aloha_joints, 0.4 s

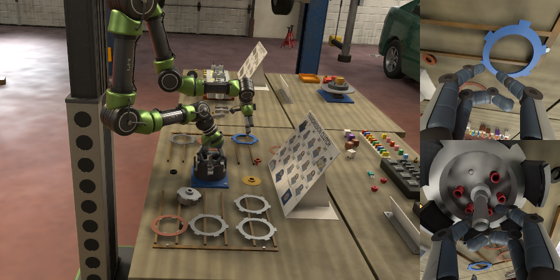R joints -42 -14 102 -26 -62 -113, 356 -1 876, -4 20 -98, -97 24 9, 6, tips 0 -25 144, 12 17 145, -12 -21 97. L joints 6 8 82 -35 -79 -88, 549 314 892, 18 -9 -98, 0 100 -9, 0, tips 0 19 146, 12 -17 147, -12 22 97. Torso joints 781. Base. Camera 296 -1569 1650, 3 92 -40, 100 -1 5
[0.100, 0.131, 1.439, -0.603, -1.370, -1.538, 0.00, 0.000, 0.019, 0.146, 0.012, -0.017, 0.147, -0.012, 0.022, 0.097, -0.729, -0.242, 1.781, -0.462, -1.088, -1.966, 0.05, 0.000, -0.025, 0.144, 0.012, 0.017, 0.145, -0.012, -0.021, 0.097, 0.781, 0.000, 0.000, 0.000]

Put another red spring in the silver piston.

[0.100, 0.131, 1.439, -0.603, -1.370, -1.538, 0.00, 0.000, 0.020, 0.146, 0.012, -0.017, 0.147, -0.012, 0.021, 0.097, -0.731, -0.242, 1.780, -0.464, -1.088, -1.961, 0.00, 0.000, -0.018, 0.147, 0.012, 0.009, 0.147, -0.012, -0.021, 0.097, 0.781, 0.000, 0.000, 0.000]
